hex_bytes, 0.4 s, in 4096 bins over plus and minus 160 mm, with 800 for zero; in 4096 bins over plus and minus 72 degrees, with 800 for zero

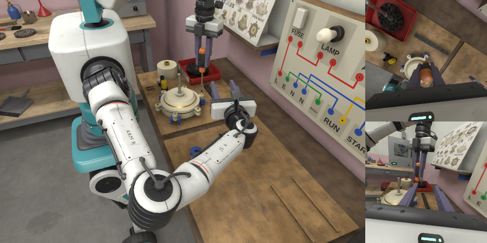R 129 441 675, -8 6 100, 100 -1 8, 56. L 70 433 829, 0 100 0, 84 0 -55, 29. Base. Camera 649, -2 67 74, 100 2 0

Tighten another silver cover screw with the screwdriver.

80080080080080080090E7FD7F680B7FA801349FFE800800800
